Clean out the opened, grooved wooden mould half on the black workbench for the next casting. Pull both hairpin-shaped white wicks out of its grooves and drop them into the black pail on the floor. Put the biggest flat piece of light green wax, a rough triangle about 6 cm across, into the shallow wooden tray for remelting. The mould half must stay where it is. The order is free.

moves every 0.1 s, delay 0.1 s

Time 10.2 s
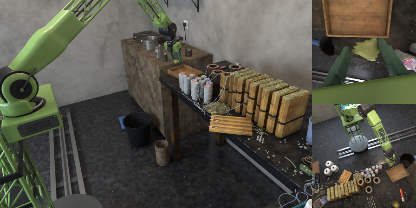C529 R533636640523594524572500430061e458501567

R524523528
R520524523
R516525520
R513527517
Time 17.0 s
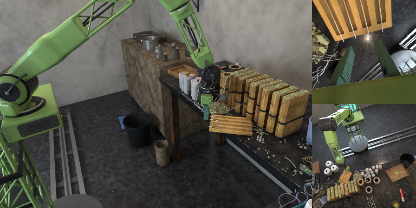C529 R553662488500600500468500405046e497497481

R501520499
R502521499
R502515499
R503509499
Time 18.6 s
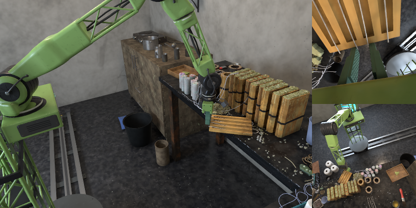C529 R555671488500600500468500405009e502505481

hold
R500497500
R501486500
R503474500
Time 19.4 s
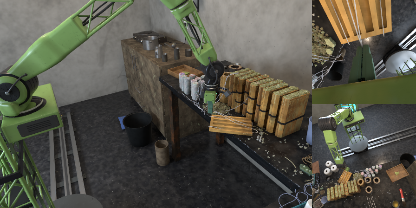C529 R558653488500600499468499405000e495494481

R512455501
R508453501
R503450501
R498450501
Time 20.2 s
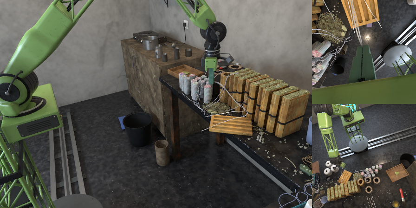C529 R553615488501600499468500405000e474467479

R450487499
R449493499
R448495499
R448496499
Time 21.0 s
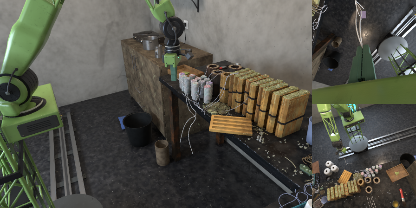C529 R510609486501600499468500405000e451446477

R485499500
hold
R500501500
R500501500
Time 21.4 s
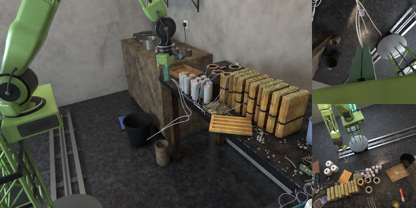C529 R506609485500600499468500405000e449445477

hold
hold
hold
hold
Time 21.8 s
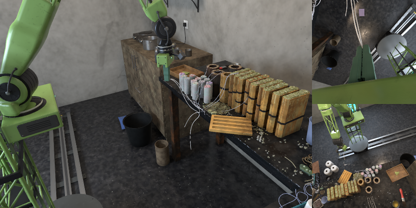C529 R506609485500600499468499405000e449445477

hold
B500502503
B501508510
B501518521
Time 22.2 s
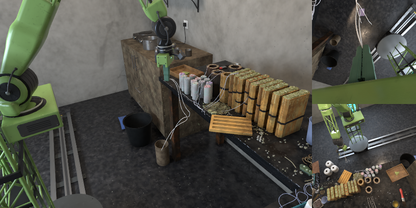C529 R506609488500600500469500405000e449445480

B502528533
B504537543
B506545552
B508552560
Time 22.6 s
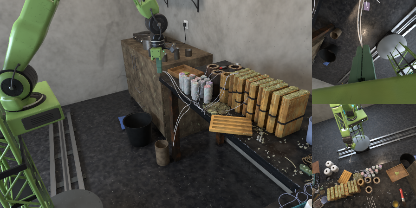C529 R495609523500600500481500402000e439445507

B511558567
B516561572
B521563575
B524564577
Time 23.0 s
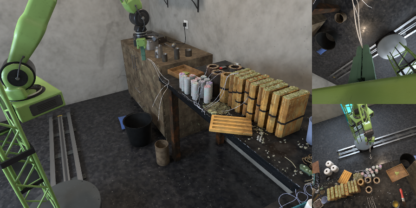C529 R469609581500600499502499400000e418445554

B527563577
B530559575
B532554571
B532548566
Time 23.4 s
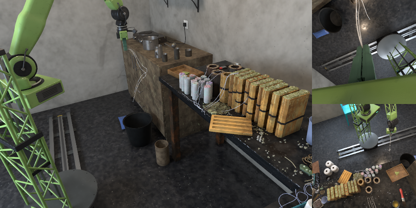C529 R435609639501600499525499403000e391445601

B531541560
B528534552
B523526542
B518519532
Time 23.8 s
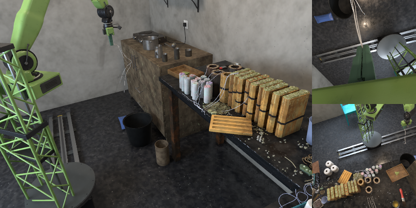C529 R406609676501600499540499408000e370445631

B512512521
B506505509
hold
hold
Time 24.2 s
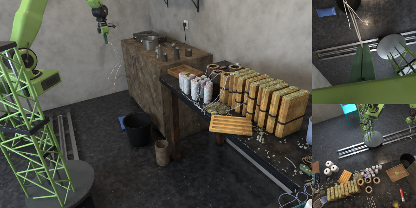C529 R400609684501600499543499410000e364445638

hold
hold
hold
hold
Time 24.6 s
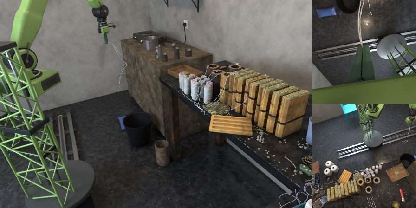C529 R400609683500600500543499410000e365445638

hold
hold
hold
R503513506
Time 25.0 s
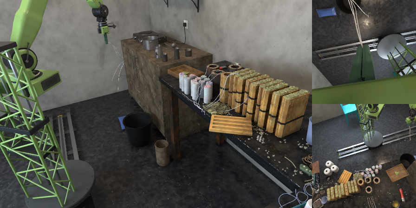C529 R400609683500600500543499410000e364445638

R506527513
R508540519
R509545521
R509548522
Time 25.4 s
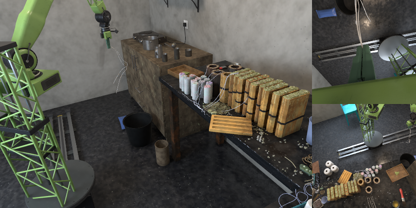C529 R402624691500600499543499410000e372456650

R510549523
R510547522
R510547522
R510548522
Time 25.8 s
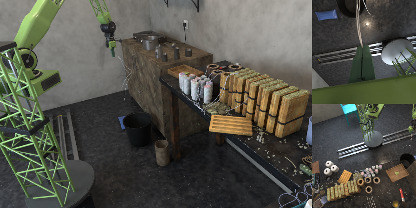C529 R406645700500600499543499410000e381474666

R510548522
R510548522
R510548522
R509548523
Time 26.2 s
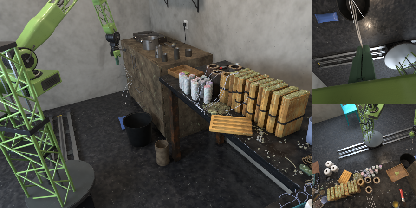C529 R410666710500600499543499410000e387494678

R509548522
R509548522
R510548521
R509548519
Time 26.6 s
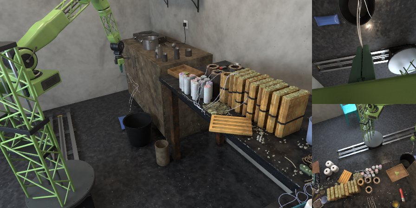C529 R414687720500600499543499410000e392514688

R508548516
R506547514
R505546512
R504547510
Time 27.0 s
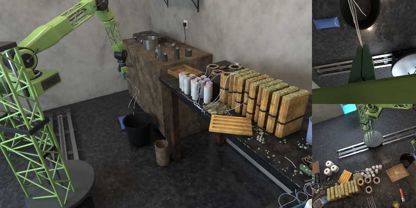C529 R416707726500600499543499410000e395535695

R504547508
R503548506
R502548505
R501548503
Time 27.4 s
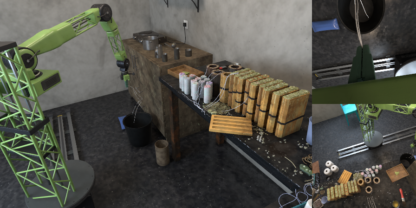C529 R417728729500600499543499410000e397555700

R500546501
R500539500
R500531500
R500517500
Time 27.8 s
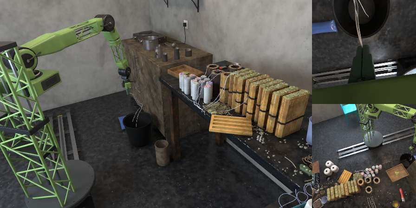C529 R418745730500600499543499410000e399571702

hold
hold
hold
hold
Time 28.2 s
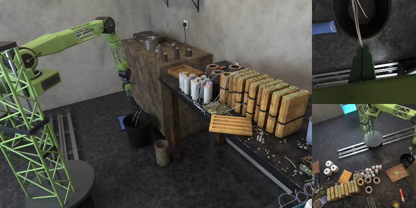C529 R418747730500600500543499410000e399573702

hold
hold
hold
hold
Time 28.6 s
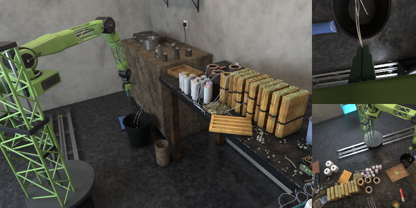C529 R418746730500600500543499410000e399573702

R500500500500500500540
R500500500500500500540
R500500500500500500540
R500500500500500500540
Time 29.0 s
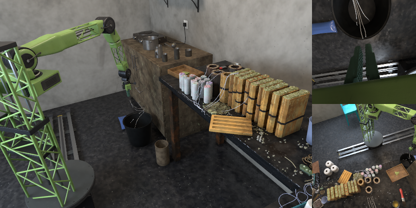C529 R418746730500600500543499410022e399573702

R500500500500500500539
hold
hold
hold
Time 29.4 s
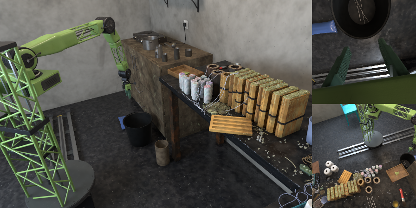C529 R418746730500600500543499410061e399573702

R498495499
R494483498
R490471496
R488464495
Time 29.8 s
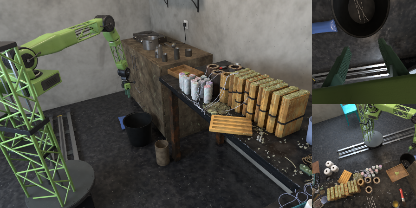C529 R415740729501600500543500410061e397565702

R488465495
R490470496
R493479497
R497491498
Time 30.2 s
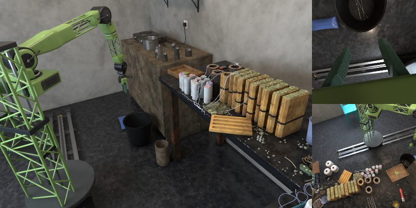C529 R411727727501600500543500410061e394552701

hold
hold
R500500500
hold
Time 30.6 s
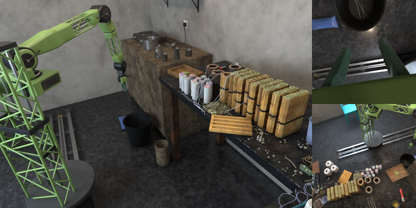C529 R411727726501600500543499410061e394552701

hold
hold
hold
hold
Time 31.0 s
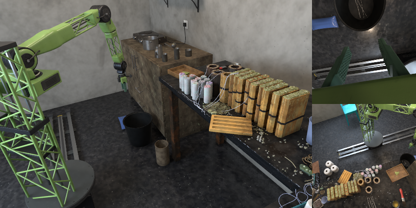C529 R411727726500600500543499410061e394552701

hold
hold
hold
hold
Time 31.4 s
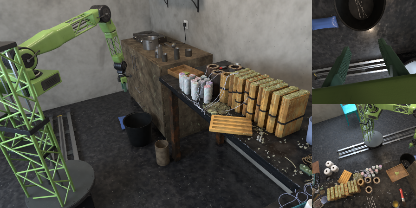C529 R411727726500600500543499410061e394552701

done
